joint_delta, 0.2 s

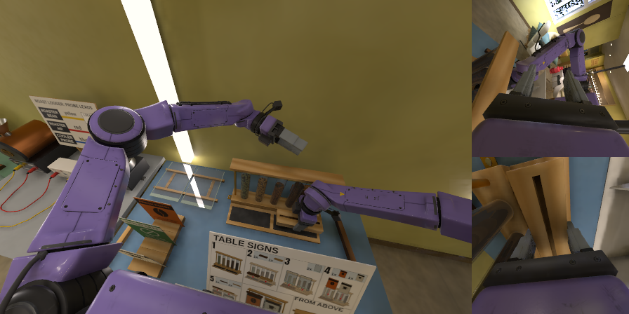R joints 106 45 47 115 73 62 138, 425 -179 824, -1 7 -100, -100 0 1, 60. L joints 111 18 62 74 42 -78 157, 495 -97 1154, -42 -89 -19, -57 10 81, 56. Torso joints 759. Base. Camera 129 16 1474, 67 14 -73, 20 -98 0

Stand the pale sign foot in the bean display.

R460485494477476465522490 L500501500501500500499500 B500500500
